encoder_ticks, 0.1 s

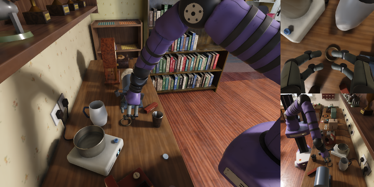R joints -36 56 -19 92 59 37 -13, 569 294 68, 5 33 -94, 99 -17 0, 22, tips 18 -20 131, 18 18 131, -18 18 131, -18 -17 131. Torso joints 538. Camera 55 498 575, 72 -40 -56, -49 -87 -1
1641,2684,1836,3090,2714,2468,1903,22,18,-20,131,18,18,131,-18,18,131,-18,-17,131,538

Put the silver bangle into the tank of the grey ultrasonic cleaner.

1584,2709,1778,3062,2656,2491,1998,17,18,-18,129,18,13,128,-18,13,128,-18,-12,128,538
